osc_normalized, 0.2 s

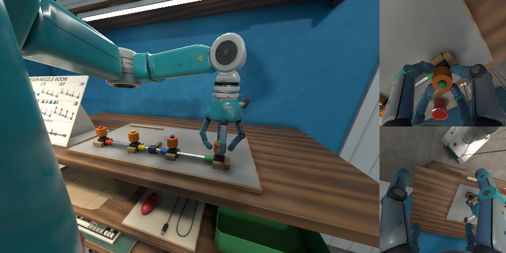R 418 -21 360, 0 0 -100, 0 100 0, 126, tips 0 -73 123, 72 0 123, 0 72 123, -72 0 123. L 407 235 75, 0 1 -100, 61 -80 -1, 39, tips 0 26 123, 26 0 123, 0 -26 123, -26 0 123. Base. Head 47 19. Camera 140 68 235, 64 69 -33, 73 -68 0

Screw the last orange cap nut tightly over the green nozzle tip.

[0.000, 0.000, 0.000, 0.000, 0.000, 0.000, -1.00, 0.000, 0.000, 0.000, 0.000, 0.000, 0.000, 0.000, 0.000, 0.000, 0.000, 0.000, 0.000, 0.004, -0.001, -0.003, -0.012, -0.010, 0.670, 0.39, 0.000, 0.000, 0.000, 0.000, 0.000, 0.000, 0.000, 0.000, 0.000, 0.000, 0.000, 0.000, 0.000, 0.000, 0.000, 0.000, 0.000]
